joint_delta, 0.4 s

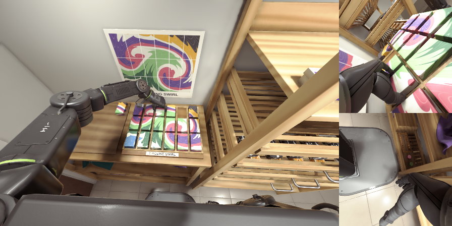R joints 11 21 -108 44 10 -22 63, 82 -216 512, -49 -34 -80, 66 46 -60, 81, tips 13 -10 103, 18 89 104, 3 90 105, -11 90 102, -24 88 86. L joints 72 23 -99 56 123 -49 -78, 583 80 897, 7 0 -100, 1 100 0, 30, tips 13 -11 104, 12 -69 105, 5 -37 53, -9 -36 47, -18 -35 43. Torso joints 827. Base. Camera 127 4 1488, 60 3 -80, 5 -100 0

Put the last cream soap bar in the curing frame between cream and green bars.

R500500500501500500500500t500500500i500500500r500500500l500500500 L499498500496500500499485t501484498i502516498m500500500r500500500l500500500 B500500500
